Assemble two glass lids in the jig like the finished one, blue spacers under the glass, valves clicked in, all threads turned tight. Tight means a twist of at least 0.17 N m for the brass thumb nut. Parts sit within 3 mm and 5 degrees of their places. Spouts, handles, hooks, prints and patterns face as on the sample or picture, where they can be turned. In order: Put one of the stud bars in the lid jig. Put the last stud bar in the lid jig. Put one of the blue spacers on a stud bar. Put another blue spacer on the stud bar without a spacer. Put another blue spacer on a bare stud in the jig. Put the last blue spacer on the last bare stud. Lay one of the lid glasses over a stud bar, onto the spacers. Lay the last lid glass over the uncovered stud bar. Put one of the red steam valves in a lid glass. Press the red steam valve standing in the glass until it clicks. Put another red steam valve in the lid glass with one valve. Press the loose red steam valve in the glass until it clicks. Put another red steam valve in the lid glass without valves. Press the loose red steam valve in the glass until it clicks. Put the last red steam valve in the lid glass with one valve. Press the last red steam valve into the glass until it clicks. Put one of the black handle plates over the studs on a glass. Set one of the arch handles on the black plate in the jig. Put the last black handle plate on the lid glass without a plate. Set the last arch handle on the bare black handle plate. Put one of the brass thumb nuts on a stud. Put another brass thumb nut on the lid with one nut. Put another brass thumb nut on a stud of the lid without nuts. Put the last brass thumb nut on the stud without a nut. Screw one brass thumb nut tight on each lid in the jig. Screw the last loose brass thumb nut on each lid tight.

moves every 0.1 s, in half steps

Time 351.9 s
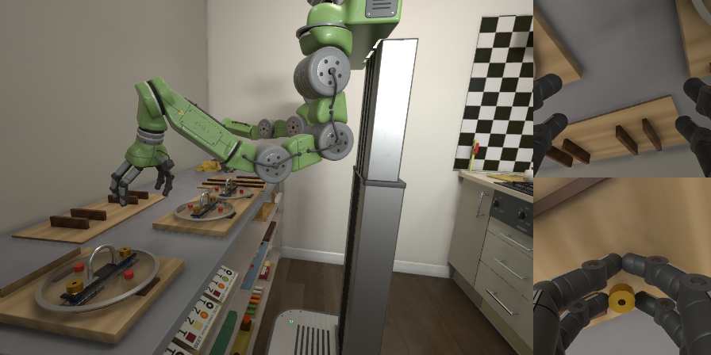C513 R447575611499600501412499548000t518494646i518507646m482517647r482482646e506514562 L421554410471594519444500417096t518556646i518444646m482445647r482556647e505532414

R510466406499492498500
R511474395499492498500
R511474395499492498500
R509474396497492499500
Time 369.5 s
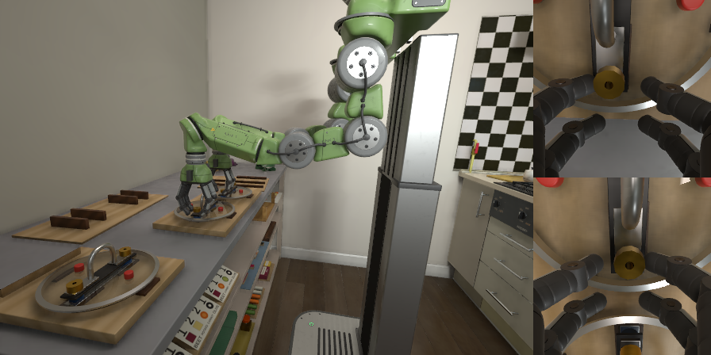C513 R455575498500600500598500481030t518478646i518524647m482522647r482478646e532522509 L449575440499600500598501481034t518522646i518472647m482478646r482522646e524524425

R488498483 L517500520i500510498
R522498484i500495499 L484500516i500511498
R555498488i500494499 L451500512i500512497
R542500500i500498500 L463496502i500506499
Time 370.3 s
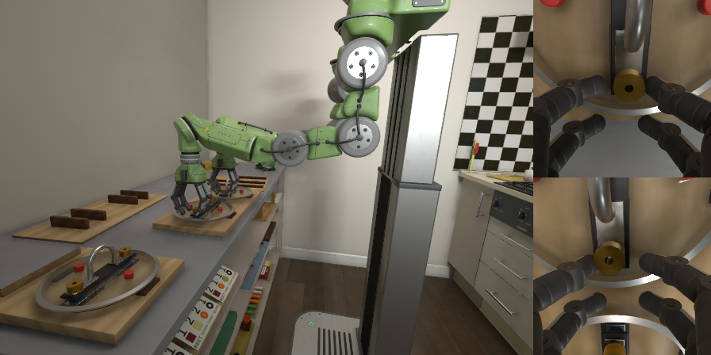C513 R460575498499600500598501482031t518474647i518521646m482522647r482478646e536523509 L444575440500600500598500481027t518524647i518480646m482478646r482522646e520522426

R520502521t501506499 L489498485
R485502518t501508498 L523498486
R453500516t501509498e473490501 L555498488t500496499e547520490
R463496502t500504499e461486498 L542500499
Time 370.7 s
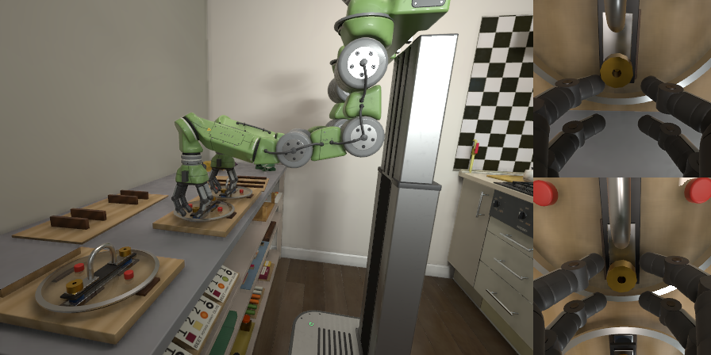C513 R457575502500600500598500481026t519480646i518522646m482522647r482478646e533523510 L448575437499600500598501480029t518522647i518476647m482478646r482522646e524524424

R496498487t500499500e487496494 L509500514t500501500
R505498477t499497501 L500500525t500501500i500506499
R500500475 L506500530i500507498
R489498479 L517500526i500508498
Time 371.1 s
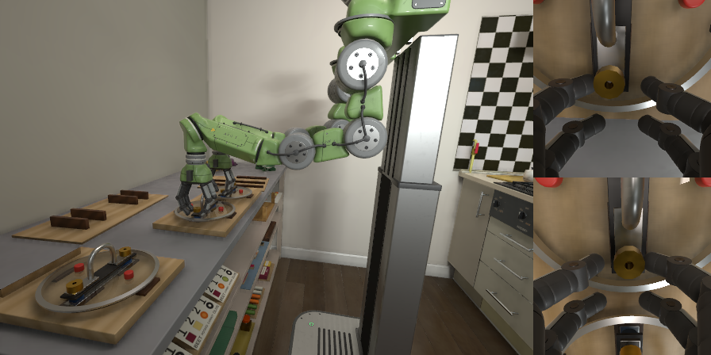C513 R455575498500600500598500481029t518478646i518524647m482522647r482478646e531522509 L449575440499600500598501481034t518522646i518472648m482478646r482522646e524524425

R484498484i500497500 L523500520i500510498
R489498493i500495499 L518500509i500511498
Ri500494499 Li500512497
R501498502i500493499 L506500498i500513497
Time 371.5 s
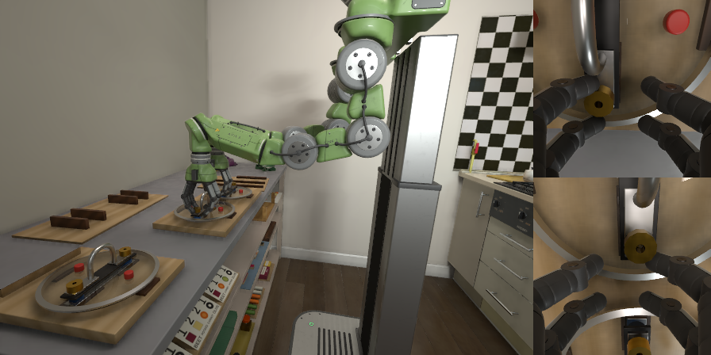C513 R453575496500600500598500481032t518478647i518526647m482522647r482478646e529521508 L451575443499600500598501481031t518522646i518475647m482478646r482522646e526524426

Ri500492498
Ri500491498 Li500511497
Ri500490498
hold
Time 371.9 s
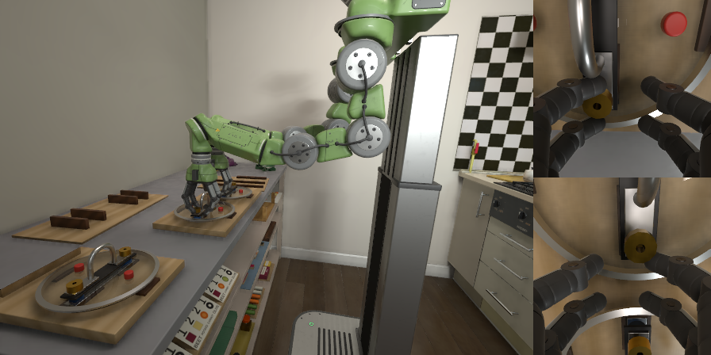C513 R453575496500600500598500481031t518478647i518525647m482522647r482478646e529521508 L452575443500600500598500480026t518522646i518480646m482478646r482522646e526524426

R522500497i500490497 L479498501i500506498
R556500490i500491497 L446498508i500505499
R555500494 L448498503i500501500
R522500509i500503501 L484496491i500496501
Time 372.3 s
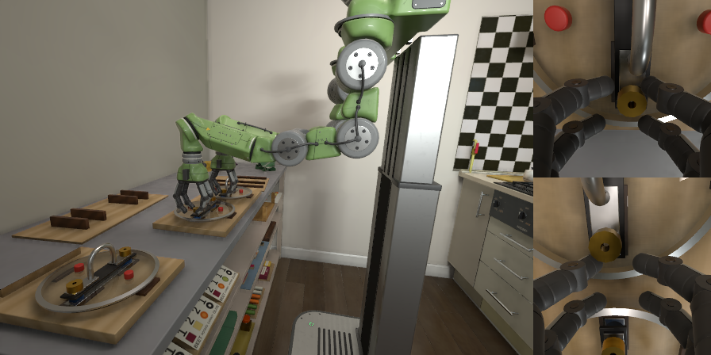C513 R460575495499600500598501481024t518476647i518516645m482522647r482478646e536523508 L444575444500600500598500480021t518523647i518486645m482478646r482522646e519522427

R501500523i500506502 L506498481i500493502
R503500528t501504499 L504500473i500493502
R513500527 L492498475
R522500522t501506498 L483498482t500497499
